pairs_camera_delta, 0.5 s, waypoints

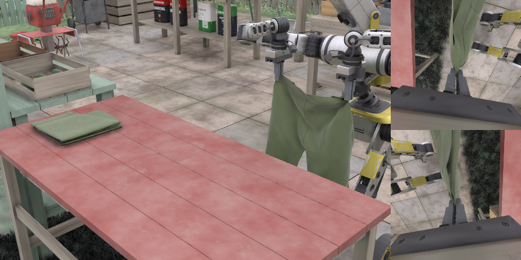R 333 -211 1941, 5 91 40, -74 30 -60, 4. L 541 -118 1711, 4 92 39, 75 -29 60, 5. Base. Camera 1609, -3 -91 -40

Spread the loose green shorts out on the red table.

R: position x=+0 y=+0 z=+0 grip=+2 | L: position x=+0 y=+0 z=+0 rotation rx=+0.0 ry=-0.1 rz=-0.1 grip=-5 | base forward=+0 left=+0 turn_left=+0.0
